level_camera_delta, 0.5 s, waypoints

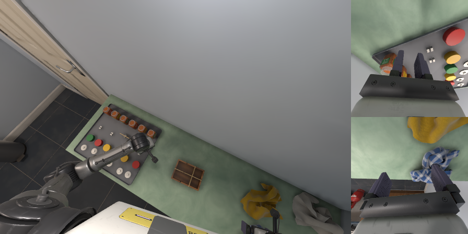R 358 712 -266, 0 100 0, 97 0 -26, 94. L -170 787 108, 0 100 0, -87 0 -49, 28. Base. Head 15 69. Camera 883, 0 93 36, 100 0 0

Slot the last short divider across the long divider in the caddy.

R500500500 L327496585500436500500 B500500500 E500500
